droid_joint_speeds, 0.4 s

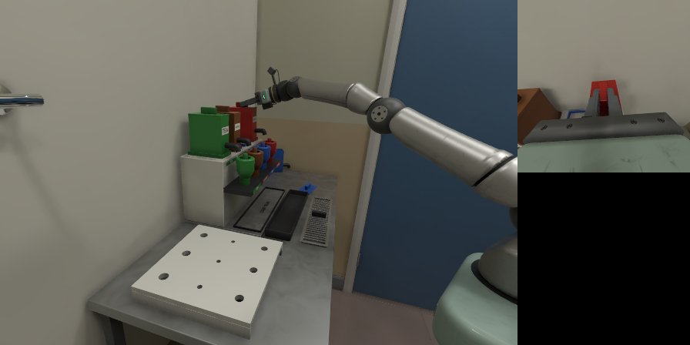R joints 6 61 11 23 44 41 -58, 924 66 383, 80 51 -32, 53 -84 1, 13. Torso joints 443. Base. Camera 80 697 437, 72 -62 -31, -64 -77 3

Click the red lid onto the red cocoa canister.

[0.01, -0.01, 0.03, 0.08, 0.02, -0.05, -0.07, 1.00, 0.000, 0.000, 0.000, 0.000]
